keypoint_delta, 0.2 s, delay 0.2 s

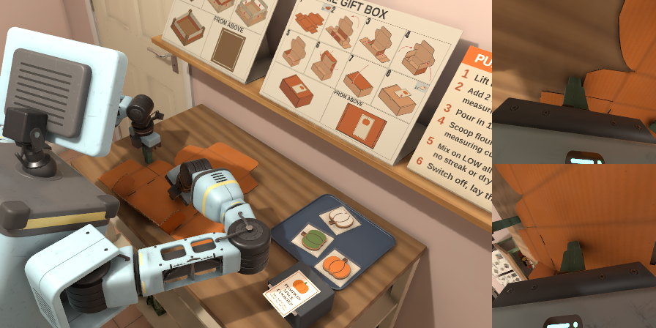R -226 939 1003, -43 80 41, 60 60 -54, 0. L -339 942 1189, -2 100 3, 74 4 -68, 0. Base. Camera 1815, 0 63 78, 100 0 0

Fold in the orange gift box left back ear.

R499514503501503495501503495 L507500492500499500500499499 B500500500
